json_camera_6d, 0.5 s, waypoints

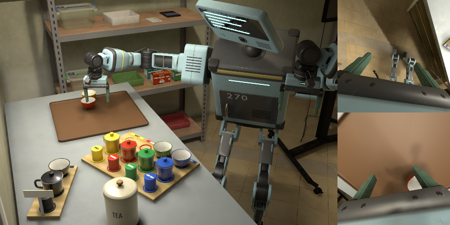R -357 -65 1843, 0 88 47, -100 0 1, 94. L 459 -13 1306, 0 89 46, -94 -15 29, 110. Base. Camera 1654, 0 -89 -46
{"right": {"position": [-0.357, -0.065, 1.843], "rotation": [-0.010, 0.466, -0.885, -1.000, -0.002, 0.010], "gripper": 0.094}, "left": {"position": [0.459, -0.013, 1.306], "rotation": [-0.328, 0.440, -0.836, -0.945, -0.150, 0.291], "gripper": 0.110}, "base": [0.000, 0.000, 0.000]}

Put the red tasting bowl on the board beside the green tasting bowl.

{"right": {"position": [-0.426, -0.092, 1.919], "rotation": [-0.009, 0.472, -0.881, -1.000, -0.007, 0.007], "gripper": 0.094}, "left": {"position": [0.459, -0.013, 1.306], "rotation": [-0.328, 0.440, -0.836, -0.945, -0.150, 0.291], "gripper": 0.110}, "base": [0.000, 0.000, 0.000]}
